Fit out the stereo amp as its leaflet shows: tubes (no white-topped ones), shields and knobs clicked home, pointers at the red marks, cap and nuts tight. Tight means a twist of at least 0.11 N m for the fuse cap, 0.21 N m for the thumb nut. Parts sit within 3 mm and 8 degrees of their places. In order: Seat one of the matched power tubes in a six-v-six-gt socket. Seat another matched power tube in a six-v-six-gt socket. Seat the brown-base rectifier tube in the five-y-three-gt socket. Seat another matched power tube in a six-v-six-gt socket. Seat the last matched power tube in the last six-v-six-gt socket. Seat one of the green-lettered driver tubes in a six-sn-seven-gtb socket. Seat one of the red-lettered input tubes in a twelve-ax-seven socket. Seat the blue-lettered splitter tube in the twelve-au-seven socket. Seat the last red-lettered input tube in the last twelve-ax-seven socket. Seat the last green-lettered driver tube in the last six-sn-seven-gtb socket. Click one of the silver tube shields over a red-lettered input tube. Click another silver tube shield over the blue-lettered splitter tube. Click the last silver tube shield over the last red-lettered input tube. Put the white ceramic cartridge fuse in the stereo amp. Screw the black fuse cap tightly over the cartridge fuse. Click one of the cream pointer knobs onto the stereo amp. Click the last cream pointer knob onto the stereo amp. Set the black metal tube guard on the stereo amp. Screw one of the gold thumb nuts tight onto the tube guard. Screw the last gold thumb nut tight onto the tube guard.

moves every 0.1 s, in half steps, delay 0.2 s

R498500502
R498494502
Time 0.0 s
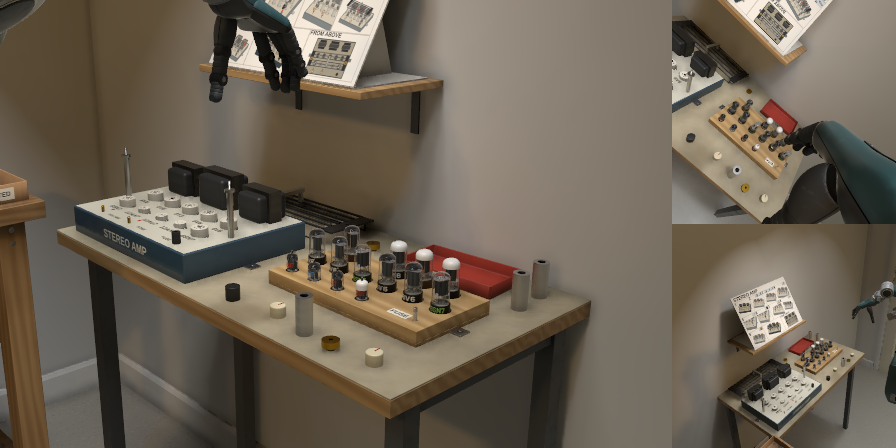C518 R470543530499600501562500578096t515488623i521606624m504606625r487607622l472604602e421504436

R498480502e500484498
R496464500e500466498
R496458500e500458498
R496466502e500466498
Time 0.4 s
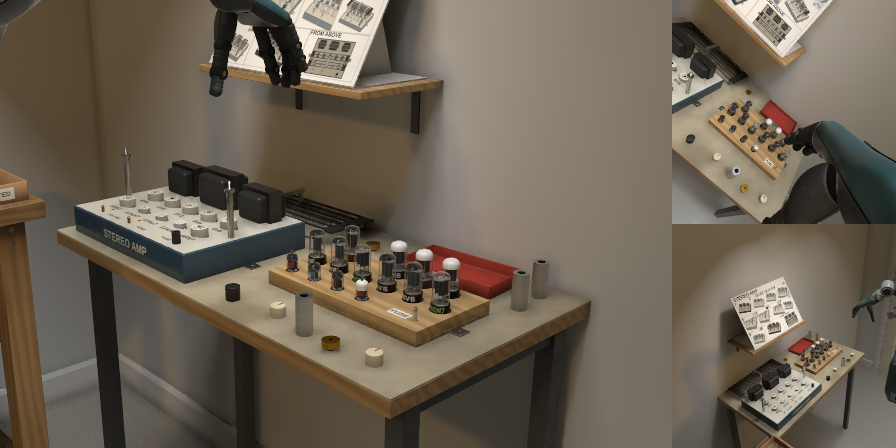C518 R470540530499600501562500578096t515488623i521606624m504606625r487607622l472604602e421503436

R498482502e500482500
hold
hold
hold
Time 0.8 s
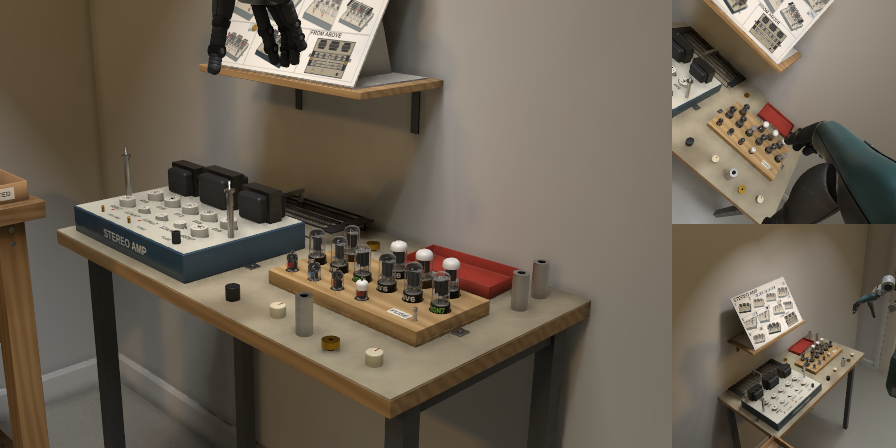C518 R470535530499600501562500578096t515488623i521606624m504606625r487607622l472604602e421495436

hold
B501499502
B508493510
B519483523
B532473537
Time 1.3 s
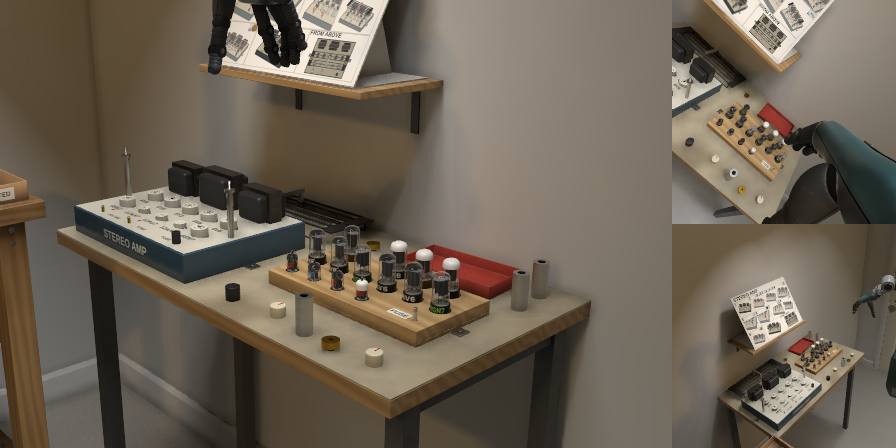C518 R470535531499600501562500578096t515488623i521606624m504606625r487607622l472604602e421495436

B540467548
B545464553
B544464553
B540468547
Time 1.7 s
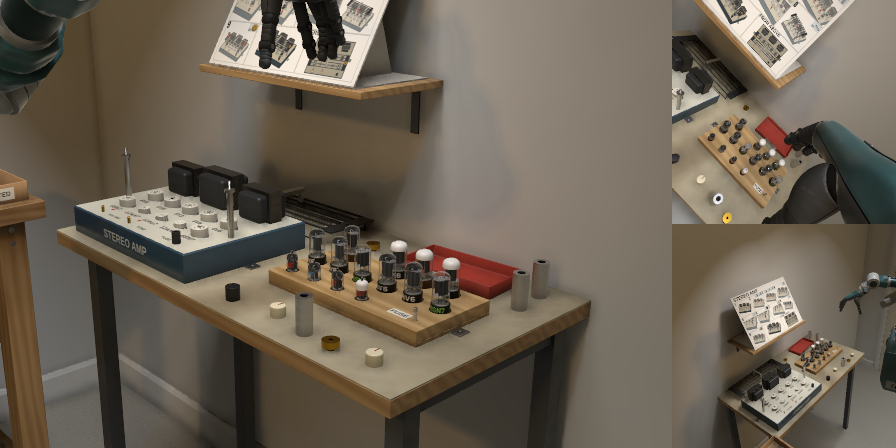C518 R486535549499600501552500585096t515488623i521606624m504606625r487607622l472604602e444496448

B531475537
B520483524
B507493510
hold
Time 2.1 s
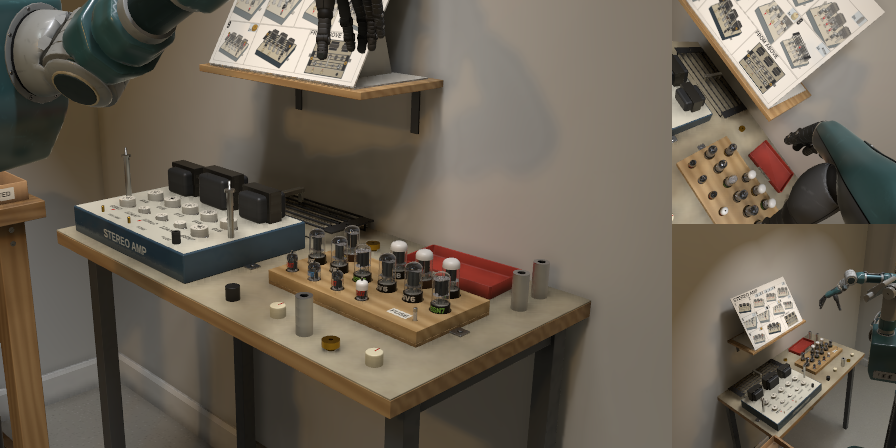C518 R500535572499600500542500591096t515488623i521606624m504606625r487607622l472604602e474495469

hold
hold
hold
hold
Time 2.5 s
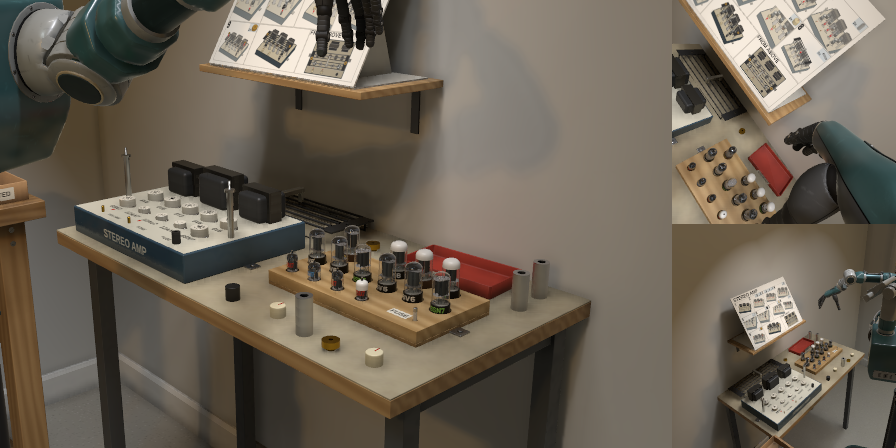C518 R499534573500600501540500592096t515488623i521606624m504606625r487607622l472604602e477495471

hold
hold
hold
hold
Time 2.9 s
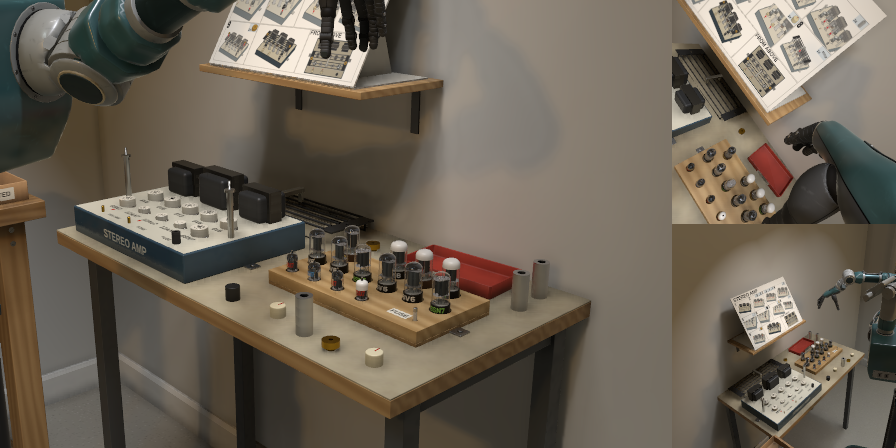C518 R501535574499600501540500592096t515488623i521606624m504606625r487607622l472604602e477495471

hold
Rr500499500
Ri501500500m501500500r500480501l501492504
Ri502500500m502500500r501448487l503463506
Ri502500500r502438457l507439486
Rr502461448l506448460
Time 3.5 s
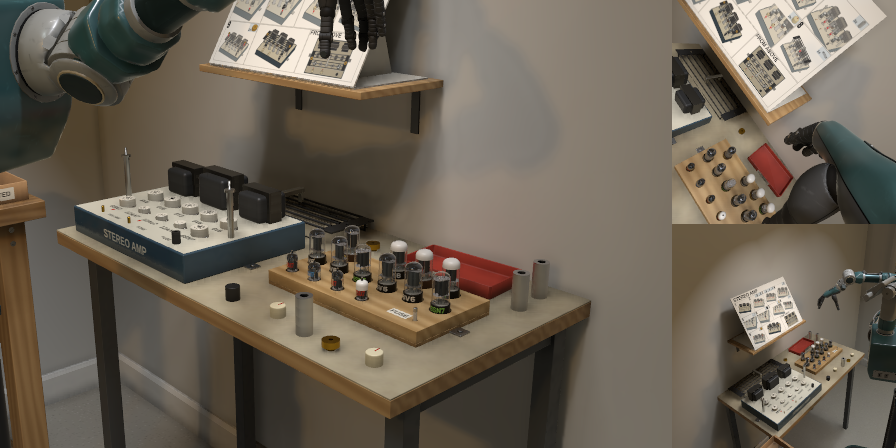C518 R500535574499600501540500592096t515488623i521606624m504606625r487601622l472602603e477495471

Rr502488463l504476456
Rr501499488l500497472
Rr500500498l500500492
Rr500500498l501500498
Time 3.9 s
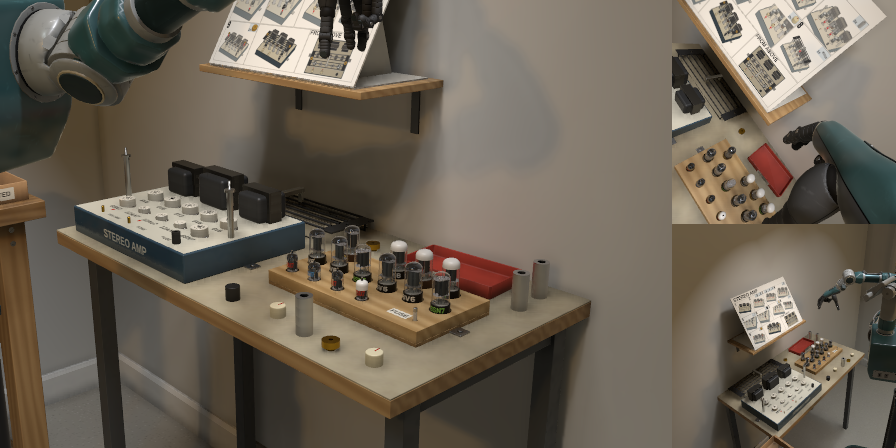C518 R500535574499600501540500592096t515488623i523606624m506606625r490540571l479538571e477495471

R498500498r500501497l500500498 B500501500
R502500496r500500498l500500498 B501503500
R502498494r500500499l500500499 B502504500
R505498492r500500499 B503506500
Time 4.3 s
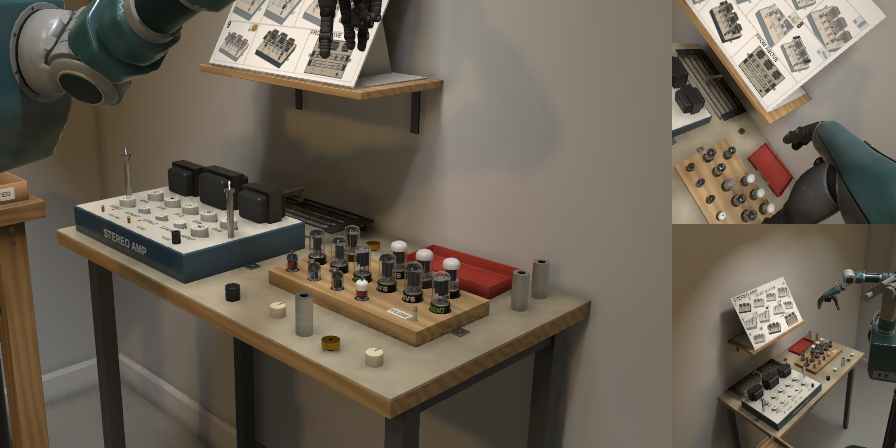C518 R501535574499600501540500592096t515488623i523606624m506606625r490540568l479538561e477495471

R509498489l500501500 B503508500
R511498487 B504509500
R511498485 B504510500
R516500481 B505512500
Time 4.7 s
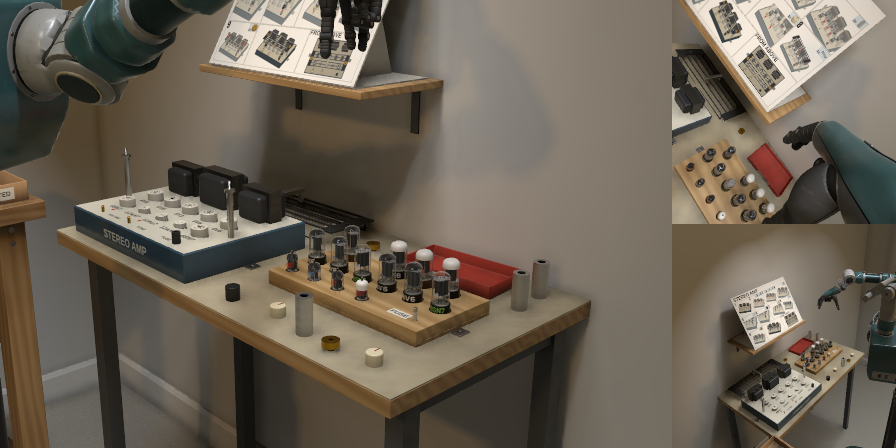C518 R501535574499600501540500592096t515488623i523606624m506606625r490540566l479539560e475496472

R516500479 B505513500
R516498479 B506514500
R518498477 B506514500
R520498478 B506515500
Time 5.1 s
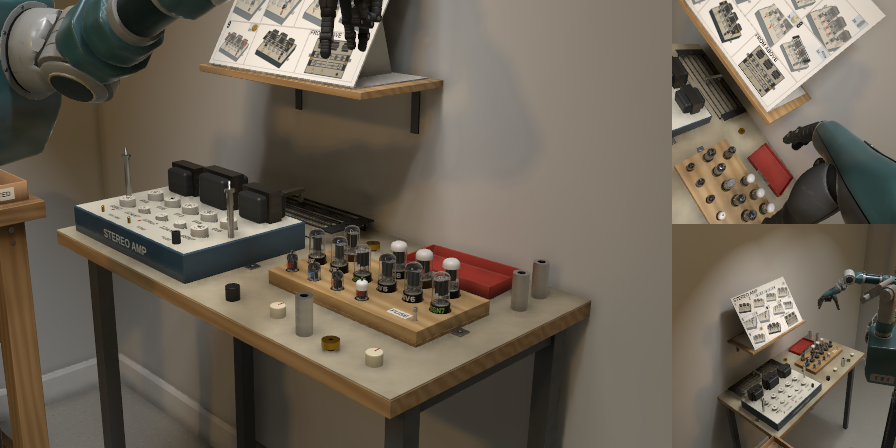C518 R501535574499600501540500592096t515488623i523606624m506606625r490540566l478539560e470498473

R520500478 B506515500
R518500475 B506515500
R518498475 B507515500
R518498477 B506514500
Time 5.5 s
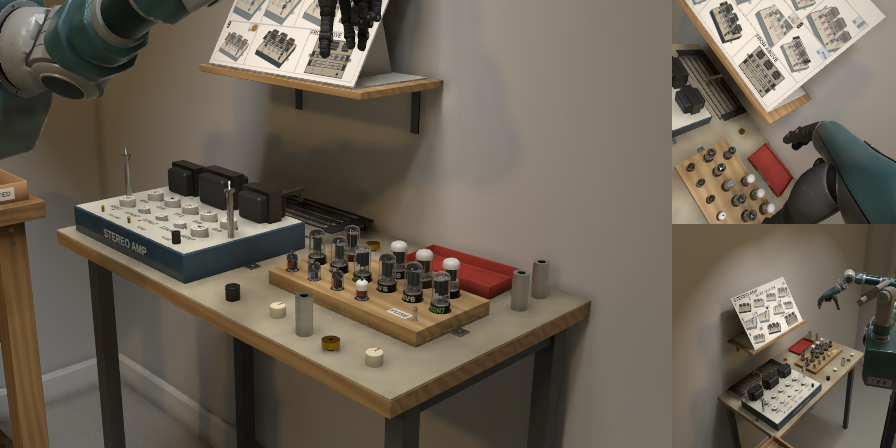C518 R500535574499600501540500592096t515488623i523606624m506606625r490540566l478539560e463500476

R518498479 B506514500
R518500479 B506513500
R516500481 B505512500
R513500483 B504511500
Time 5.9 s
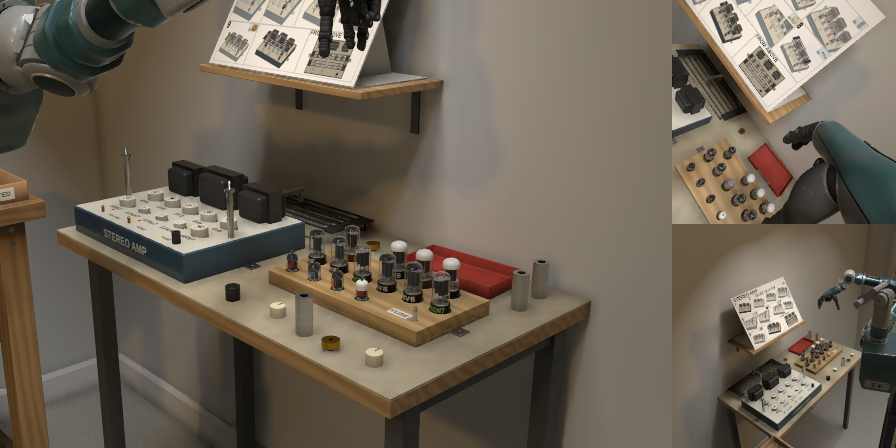C518 R500535574499600501540500592096t515488623i523606624m506606625r490540566l478539560e457502478

R511498483e494500496 B504510500
R509498487 B504509500
R507500491 B503507500
R505500492 B502505500
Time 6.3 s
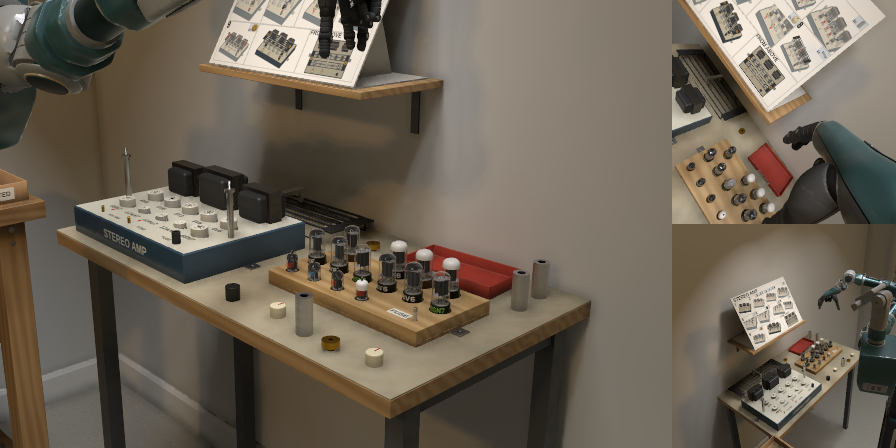C518 R500535574499600501540500592096t515488623i523606624m506606625r490540566l478539560e453503481

R504498494 B502504500
hold
hold
hold
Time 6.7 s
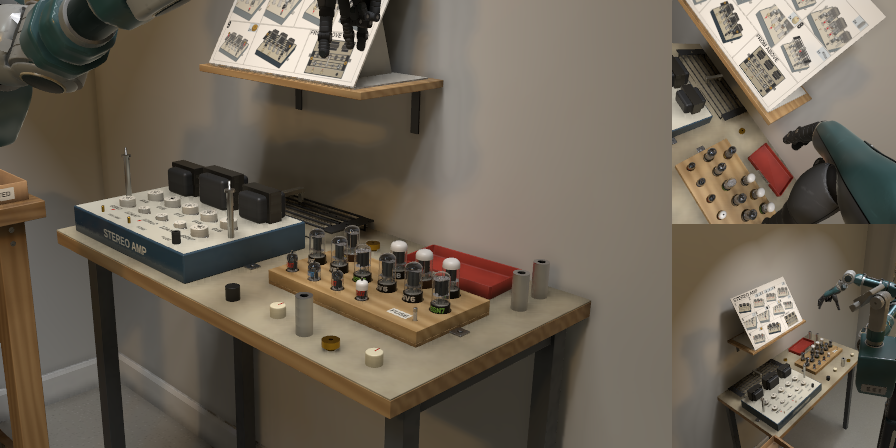C518 R500535574499600501540500592096t515488623i523606624m506606625r490540566l478539560e450503483

hold
R493494511500498500500t500505501i500491501m500494500
R488496523500494500500t500511501i500486501m500489500
R485532535500492498500t500511501i501487500m500488500
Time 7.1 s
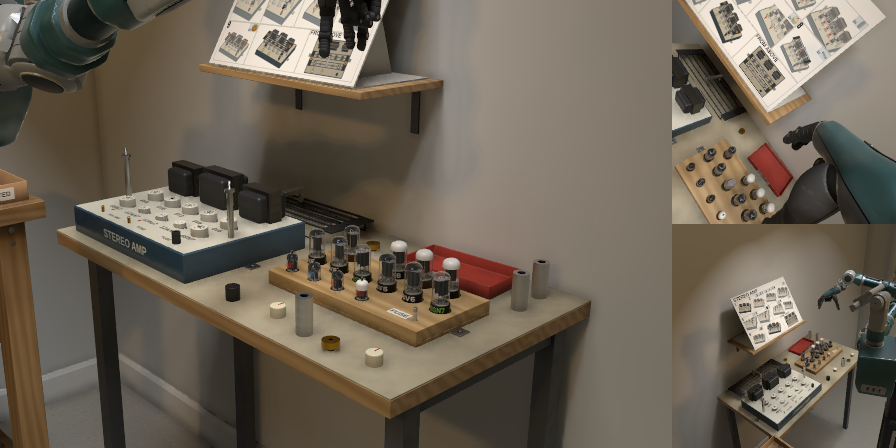C518 R500535574499600501540500592096t515488623i523606624m506606625r490540566l478539560e450503483

R483574541498490498500t500513500i501489500m500488500
R482594543498490498500t500512500i500488500m500488500
R483596541500490498500t500512500i500487500m500488500
R483596539500490498500t500512500i500490500m501488500
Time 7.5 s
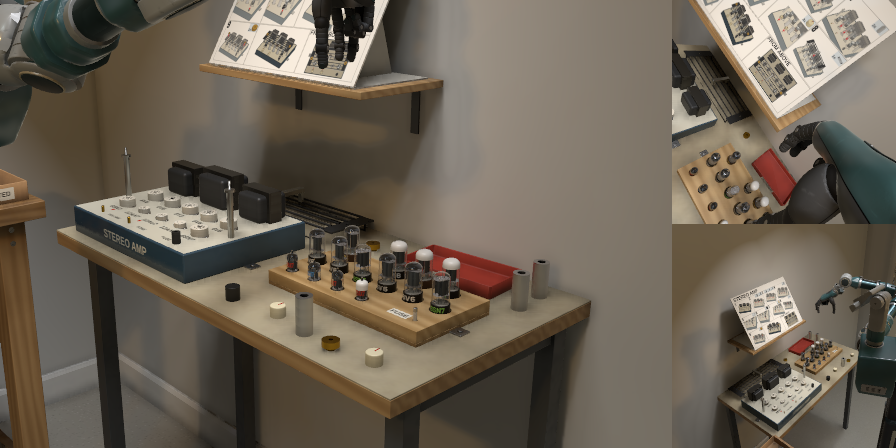C518 R498542581500600500535500594075t515501624i524589625m506592625r490540566l478539560e454504485

R484596541500490498500t500510500i500495500m501495500
R486596541500490500500t500503500i500498500m500495500
R486596541500490500500t500503500m500496500
R486596541500490498500i500497500m500497500l500500499
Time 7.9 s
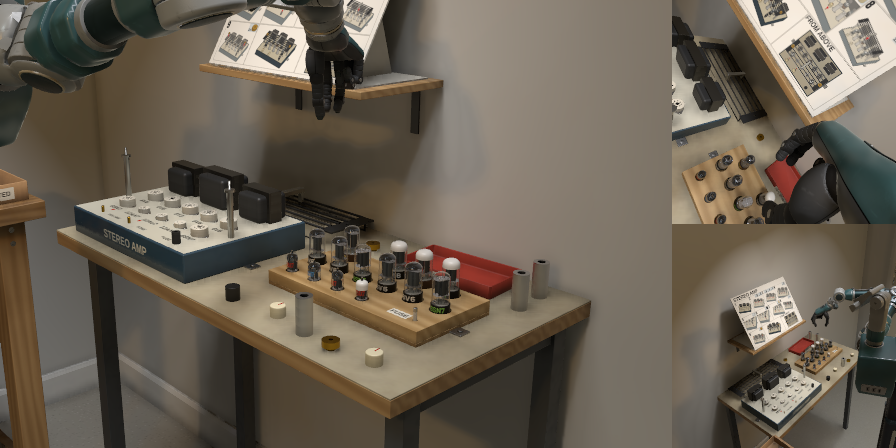C518 R494563589501600500528500596046t515516624i524575625m507578625r490540566l478539560e460507489

R488596543500490498500t501513498i499493499m500494498r500500498l501500498
R492596544500490500500t500501500i500501500m500499500r499500500l501500500
R494594544502490500500i500503500m500501500r500500501
R496592542502492500500l500500501
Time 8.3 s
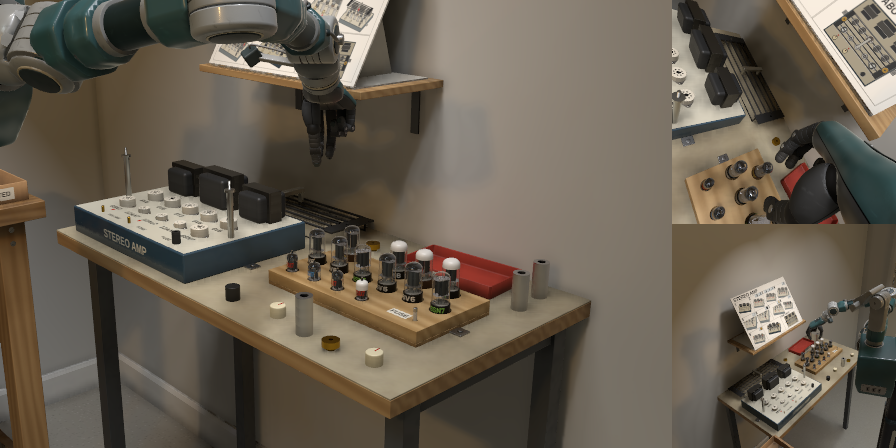C518 R492584598501600499520500598037t515521624i524572625m506574625r490540565l479539559e469513497

R497588538500492500500
R496574526500494500500t500499500
R497554514
R498526504
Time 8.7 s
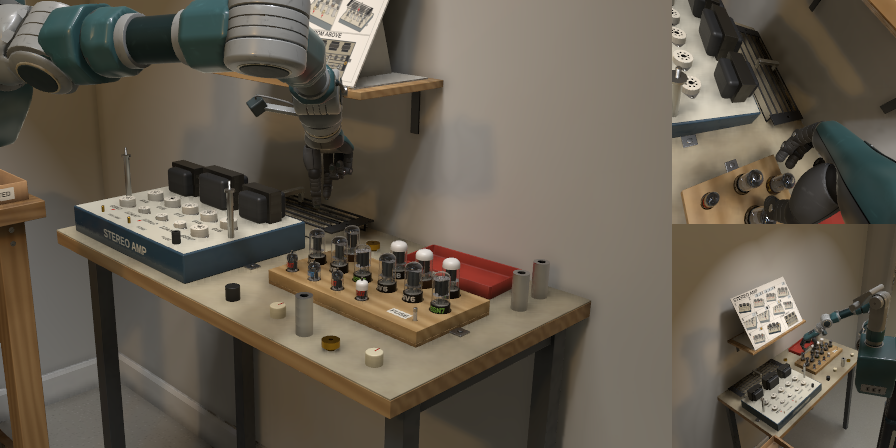C518 R491604608500600500513500599041t515520624i524575625m506575625r490540566l479539560e478524508

R496508500
hold
R496498500
hold
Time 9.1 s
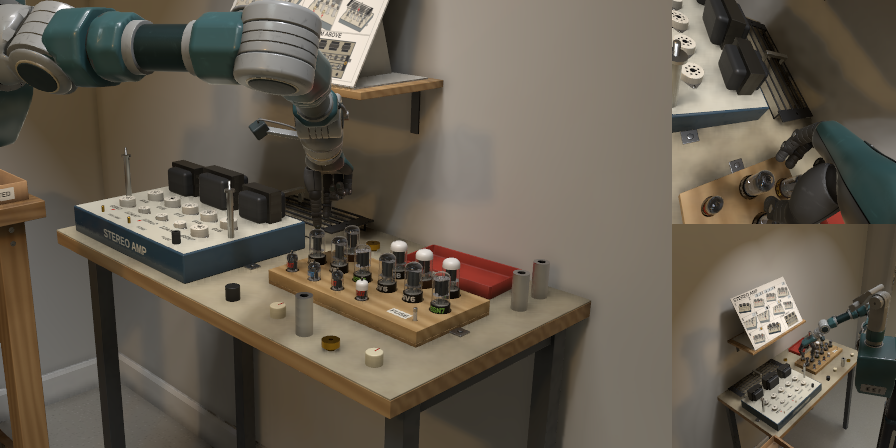C518 R491612609500600500512500599041t515519624i524575625m507575625r490540566l479539560e479528511

hold
R496496500
R494496499
hold
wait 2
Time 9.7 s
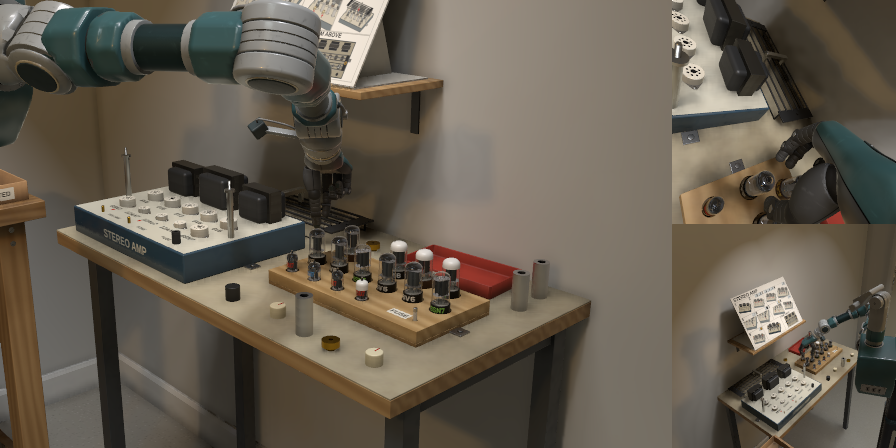C518 R491611609500600500512500599041t515519624i524575625m507575625r490540566l479539560e479528511

R496522502
R494546503
R494556501500498500500
R496546500
R494526499
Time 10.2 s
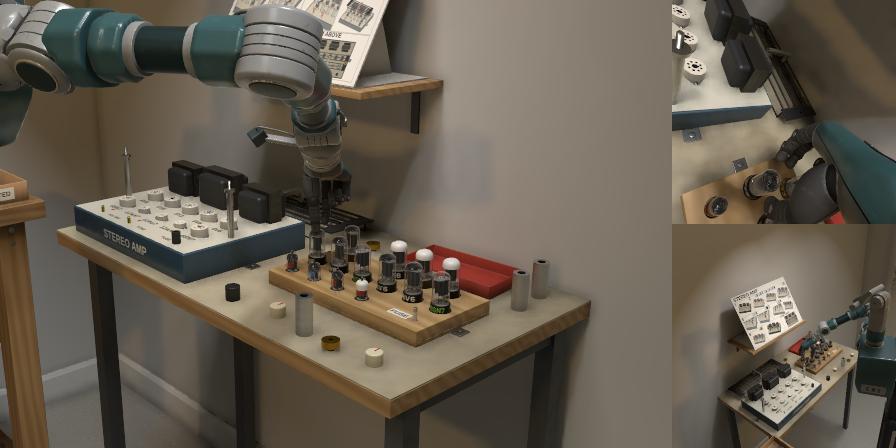C518 R491616610500600500512500599041t515519624i524575625m507575625r490540566l479539560e480530513

R496508498
hold
hold
Rt500503500i500498500m500498500
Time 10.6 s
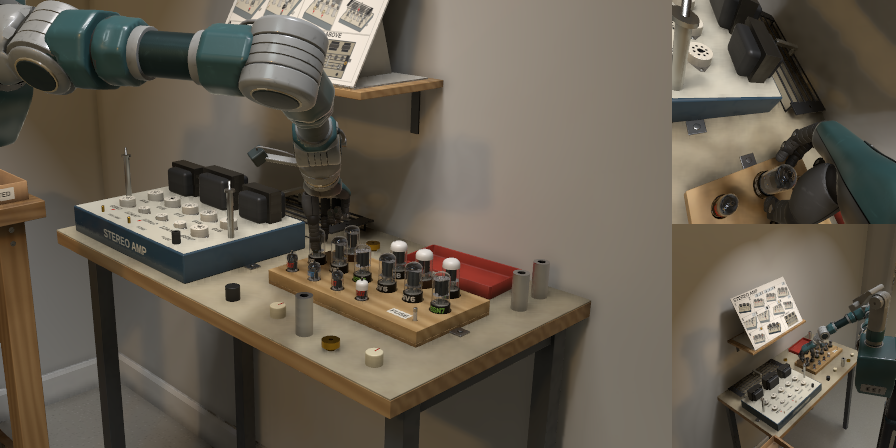C518 R490623610500600500511500599041t515519624i524575625m507575625r490540566l479539560e481533514

Rt500505500i500496500m500496500
Rt500505500i500496500m500496500
Rt500504500i500496500m500496500
Rt500504500i500496500m500496500
Rt500504500i500496500m500496500
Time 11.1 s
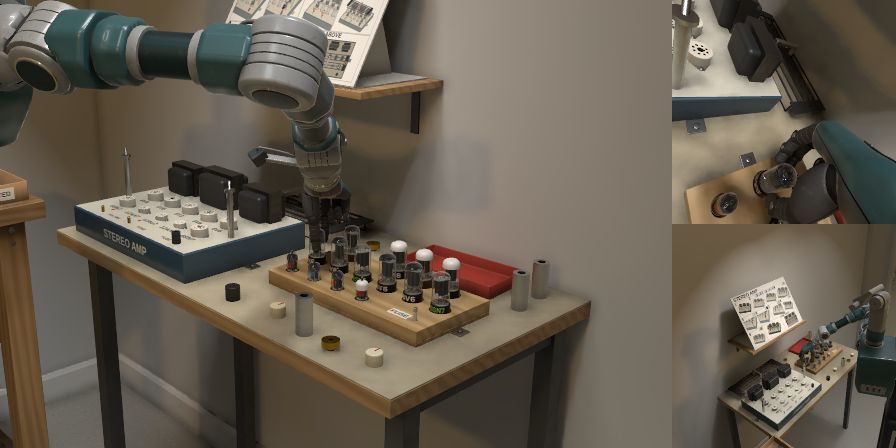C518 R491623610500600500511500599033t515523624i524571625m506571625r490540566l479539560e481533514

Rt500504500i500496500m500496500
Rt500501500i500496500m500496500
Rt500499500i500501500m500496500
Rt500507498i500498499m500498499r500500499
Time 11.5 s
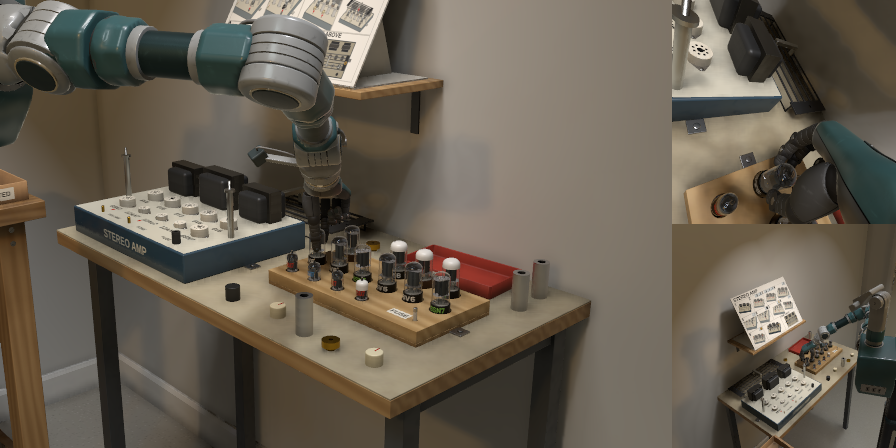C518 R491623610500600500511500599026t515527624i524568625m506567625r490540566l479539560e481533514

Rt502521494i499492498m499494497r500500497l500500498
Rt502524492i499489497m499492496
Rt502521493r500500497l501500497
Ri498488497m500490497r500500497
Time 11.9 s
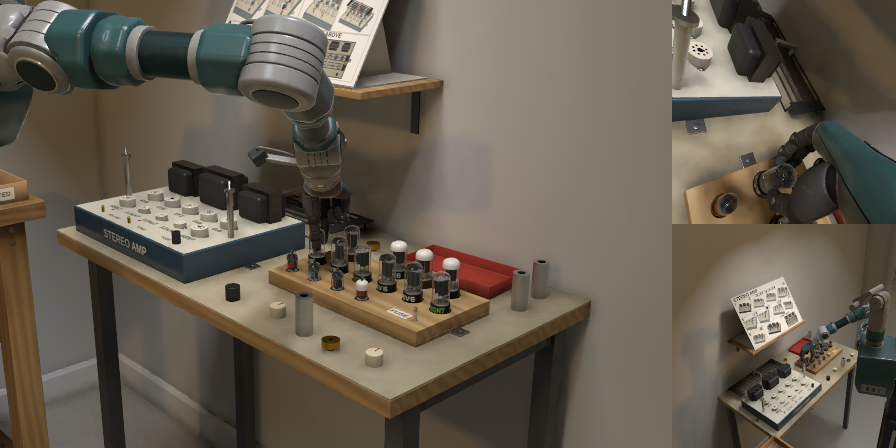C518 R491623610500600500511500599023t515529624i524566625m506565625r490540565l479539559e481533514

Rm500490496r500500497l501501498
Rt502521493i498487496r500500497l500500498
hold
Rt502522493m500490496r500500498l502497500
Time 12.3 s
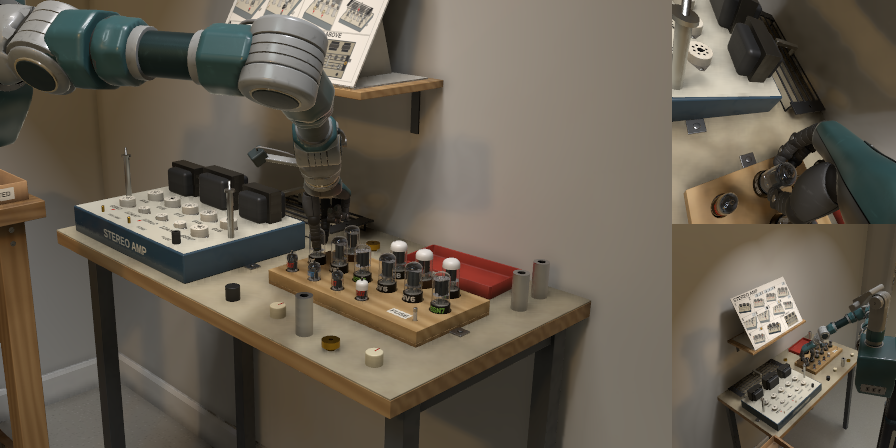C518 R491623610500600500511500599021t515530624i524566625m506565625r490540561l479540556e481533514

hold
hold
hold
hold
hold
